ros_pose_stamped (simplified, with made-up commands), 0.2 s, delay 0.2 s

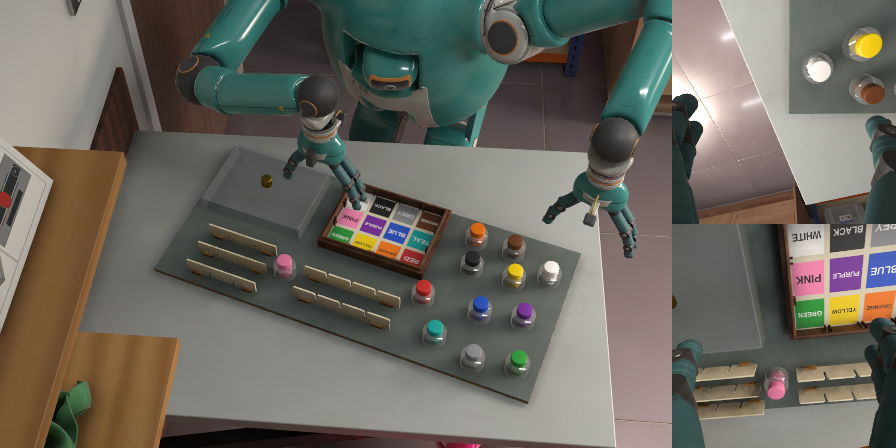R 439 23 137, 0 0 -100, 0 100 0, 126, tips 0 -75 146, 12 74 147, -12 74 147. L 347 499 160, 0 0 -100, 0 -100 0, 126, tips 0 75 145, 12 -74 147, -12 -74 147. Base. Camera 1479 630 1577, -53 -30 -79, -45 89 -3
right_pose: {position: {x: 0.4389, y: 0.0226, z: 0.1373}, orientation: {x: 0.000, y: 1.000, z: -0.001, w: 0.001}}
right_gripper: {position: 0.1261}
right_thumb: {thumb_x: 0.0000, thumb_y: -0.0749, thumb_z: 0.1456}
right_index: {index_x: 0.0115, index_y: 0.0736, index_z: 0.1467}
right_middle: {middle_x: -0.0115, middle_y: 0.0736, middle_z: 0.1467}
left_pose: {position: {x: 0.3475, y: 0.4995, z: 0.1602}, orientation: {x: -1.000, y: 0.000, z: -0.001, w: 0.002}}
left_gripper: {position: 0.1261}
left_thumb: {thumb_x: 0.0000, thumb_y: 0.0751, thumb_z: 0.1454}
left_index: {index_x: 0.0115, index_y: -0.0741, index_z: 0.1465}
left_middle: {middle_x: -0.0115, middle_y: -0.0741, middle_z: 0.1465}
base: {forward: 0.0000, left: 0.0000, turn_left: 0.000}

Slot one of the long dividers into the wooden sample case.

right_pose: {position: {x: 0.4415, y: 0.0193, z: 0.1383}, orientation: {x: 0.035, y: 0.999, z: -0.001, w: 0.001}}
right_gripper: {position: 0.1195}
right_thumb: {thumb_x: 0.0000, thumb_y: -0.0659, thumb_z: 0.1456}
right_index: {index_x: 0.0115, index_y: 0.0646, index_z: 0.1467}
right_middle: {middle_x: -0.0115, middle_y: 0.0646, middle_z: 0.1467}
left_pose: {position: {x: 0.3537, y: 0.4880, z: 0.1582}, orientation: {x: -1.000, y: 0.022, z: -0.001, w: 0.002}}
left_gripper: {position: 0.1202}
left_thumb: {thumb_x: 0.0000, thumb_y: 0.0661, thumb_z: 0.1454}
left_index: {index_x: 0.0115, index_y: -0.0651, index_z: 0.1465}
left_middle: {middle_x: -0.0115, middle_y: -0.0651, middle_z: 0.1465}
base: {forward: -0.0001, left: -0.0002, turn_left: 0.000}
